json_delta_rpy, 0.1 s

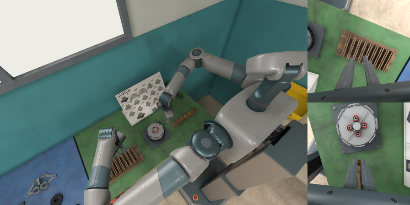R 417 145 137, -1 -1 -100, 95 -30 0, 9. L 380 527 198, 1 0 -100, -48 88 0, 25. Base. Camera -1 473 1065, 53 -30 -80, -57 -82 -8

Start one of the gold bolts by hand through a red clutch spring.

{"right": {"position": {"x": 2.4, "y": 24.8, "z": -2.1}, "rotation": {"roll": -0.1, "pitch": 0.0, "yaw": 2.8}, "grip": 0.00}}
